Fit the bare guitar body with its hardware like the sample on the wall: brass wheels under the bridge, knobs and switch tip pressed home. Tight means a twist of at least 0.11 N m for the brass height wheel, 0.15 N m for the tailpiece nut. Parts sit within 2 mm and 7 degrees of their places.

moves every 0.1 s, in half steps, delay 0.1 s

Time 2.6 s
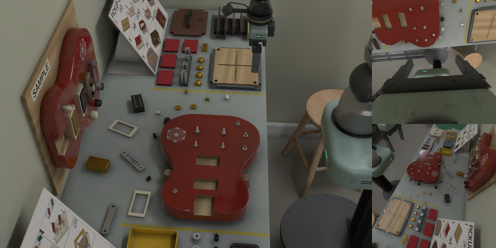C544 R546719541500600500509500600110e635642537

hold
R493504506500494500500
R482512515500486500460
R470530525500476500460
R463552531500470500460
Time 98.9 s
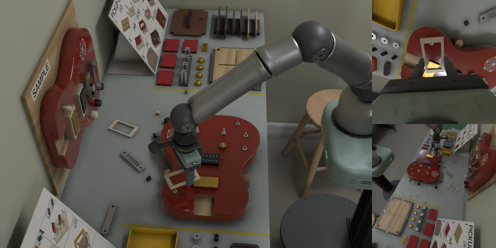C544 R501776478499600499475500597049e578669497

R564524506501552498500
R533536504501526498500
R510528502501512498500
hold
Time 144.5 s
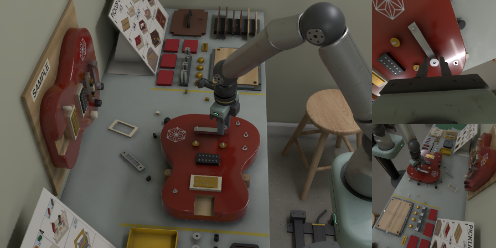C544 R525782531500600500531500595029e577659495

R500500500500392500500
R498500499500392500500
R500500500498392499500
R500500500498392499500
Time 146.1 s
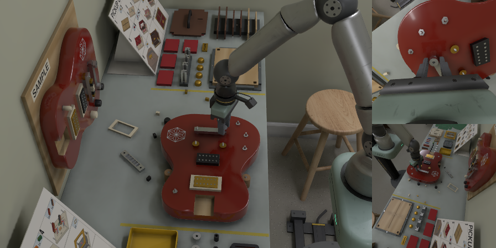C544 R525782531500600500455500410029e589661519

R500500500500500500471
hold
hold
hold
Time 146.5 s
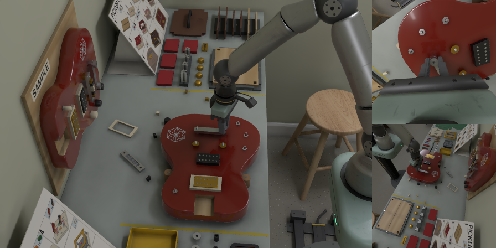C544 R525782531500600500456500410020e589661519

R500500500500508500500
R501500498500546500500
R501500498500588500500
R501500498500606500500
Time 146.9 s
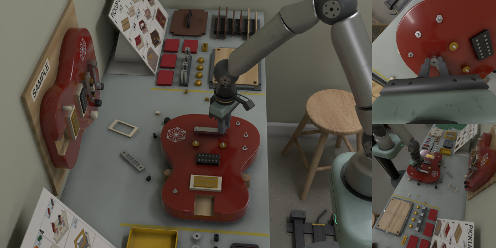C544 R525782532500600500428500431020e588660516

R501500498500608500500
R501500498501608498500
R499500497501608498500
R499500497500610500500
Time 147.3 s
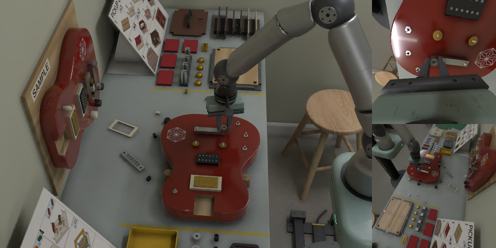C544 R525782532500600500400500507020e584659509

R499500497500608500500e481498465
R499500497500608500500
R498500499500608500500
R498500499500608500500
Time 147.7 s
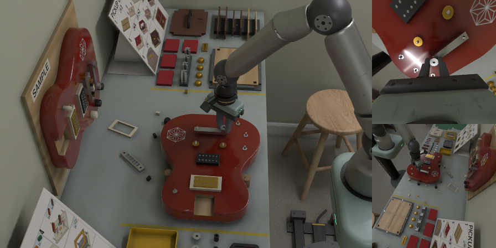C544 R525782532500600500439500579020e581658502

R498500499500608500500
R498500499500608500500
R498500499500608500500
R498500499500608500500
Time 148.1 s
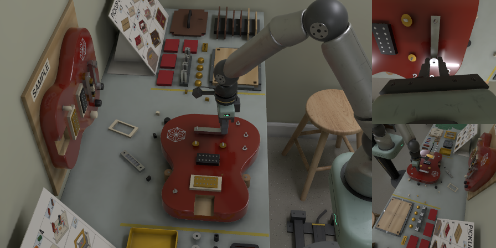C544 R525782531500600500517500598020e577658496

R498500499500608500500
R498500499500608500500
R498500499500608500500
R498500499500608500500
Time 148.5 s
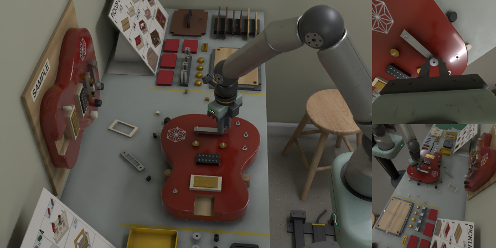C544 R525782531500600500585500553020e574659490

R498500499500608500500
R498498499500608500500
R498498499500608500500
R498498499500608500500
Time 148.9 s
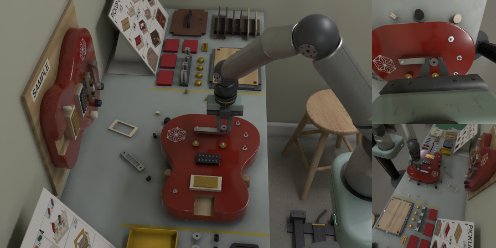C544 R525782531500600500596500473020e570661483

R498498499500608500500e476516461
R498498499500608500500
R498498499500608500500
R498498499500610500500
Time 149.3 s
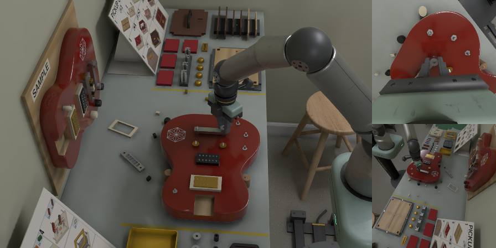C544 R525782531500600500545500411020e565665475

R498498499500608500500
R498498499500608500500
R498498499500608500500
R498498499500608500500
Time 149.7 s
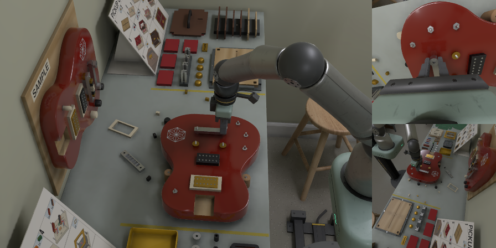C544 R525782531500600500464500407020e560670467

R498498499500600500500
R498498499500562500500
hold
R498498499500502500500
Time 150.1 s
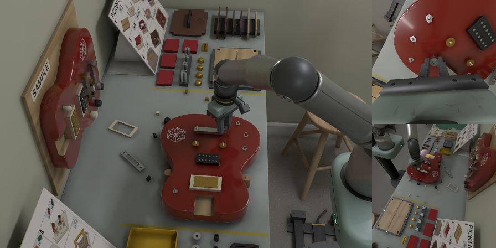C544 R525782532500600500424500435020e557674463

hold
R498498499500500500510
R498498499500500500508
R501498498501490498500
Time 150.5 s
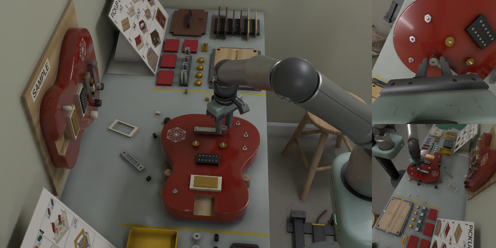C544 R525782531499600500424500435028e557674462

R502500501500452500500
R502502501500412500500
R502500501500396500500
R500500500498392499500
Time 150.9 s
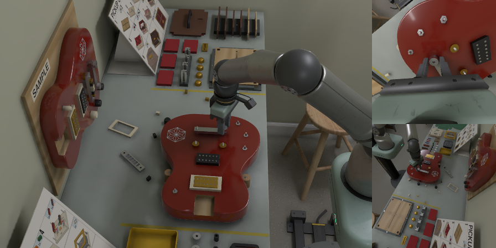C544 R525782531500600500470500405028e560669468

R502500501498392499500
R500500500500392500500
R501500498500392500500
R500500500500390500500
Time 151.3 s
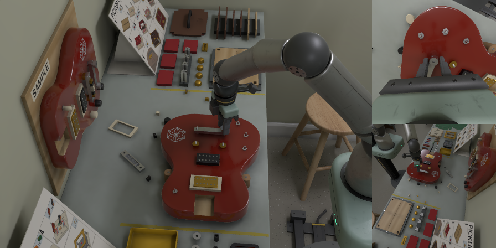C544 R525782531500600500551500414028e565664476

R500500500500392500500e519486530
R500500500500392500500
R500500500498392499500
R502500501498392499500
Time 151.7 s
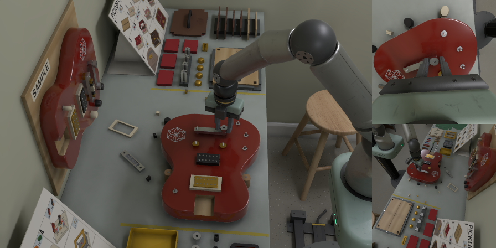C544 R525782531500600500598500481028e570661483

R500500500499392502500
R500500500499392502500
R500500500500392500500
R500498500500392500500
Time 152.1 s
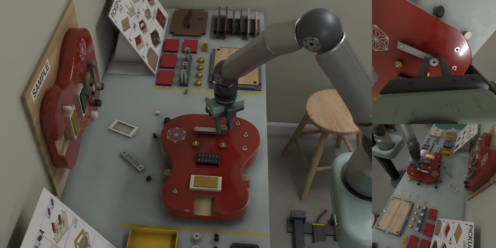C544 R525782531500600500580500560028e574659490

R500500500500392500500
R500500500500392500500
R500500500500392500500
R500500500498392499500
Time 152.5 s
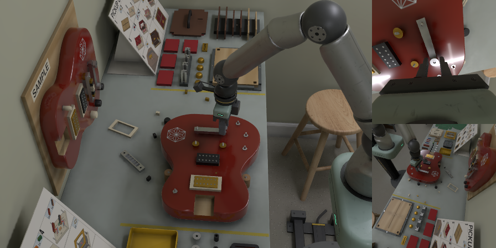C544 R525782531500600500509500600028e578658497

R500500500498392499500
R500500500500392500500
R500500500500392500500
R500500500500392500500e511500521
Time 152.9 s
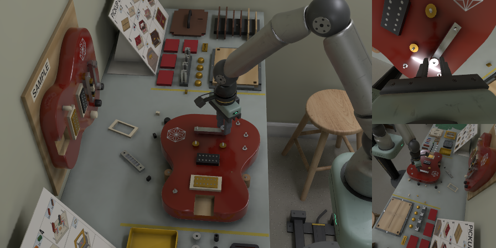C544 R525782531500600500432500573028e581658503

R500500500499392502500
R500500500499392502500
R502500501500392500500
R500500500500392500500
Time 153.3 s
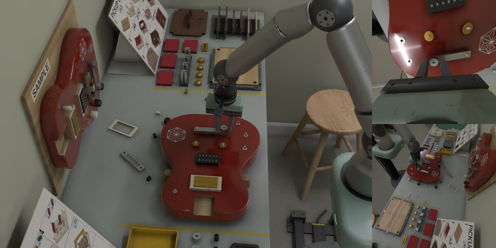C544 R525782531500600500400500498028e584659509

R500500500500392500500
R500502500500400500500
R500502500500440500500
R500500500500480500500
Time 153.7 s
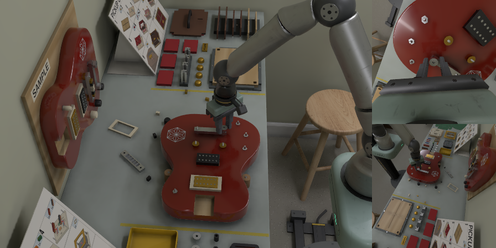C544 R525782531500600500423500436028e587660515

hold
R500500500498500499472
R500500500
hold
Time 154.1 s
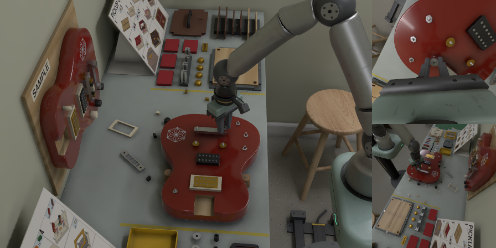C544 R525782531500600500425500434020e587660515

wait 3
R498500499502544501500
R498500499502588501500
R498500499500602500500
R498500499500602500500
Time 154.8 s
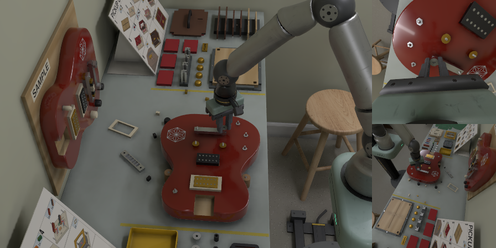C544 R525782531500600500404500472020e585659511

R498500499500602500500
R498500499500602500500
R498500499500602500500
R500500500501602498500
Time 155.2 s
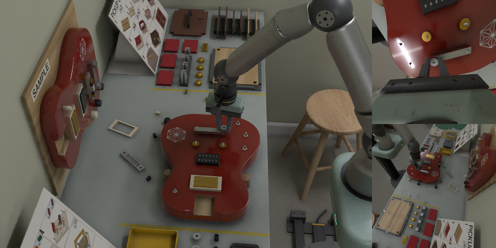C544 R525782531500600499412500547020e582658505

R500500500501602498500
R498500499500602500500
R498498499500602500500
R500498500501602498500
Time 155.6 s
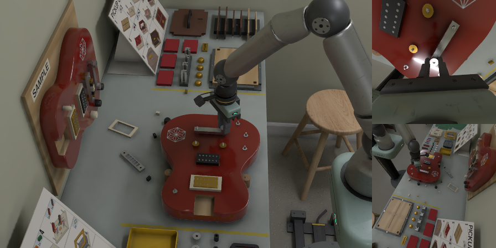C544 R525782531500600500471500596020e579658499

R500498500501602498500
R498498499500602500500
R498498499500602500500e483504466
R498498499502600501500
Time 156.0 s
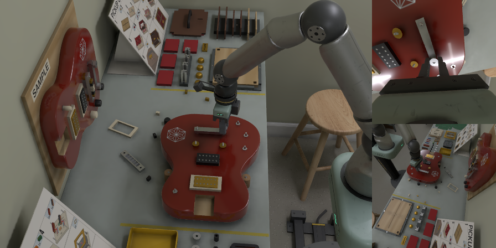C544 R525782531500600499548500588020e575659493

R498498499502600501500
R498498499500602500500
R498498499500602500500
R498498499500600500500
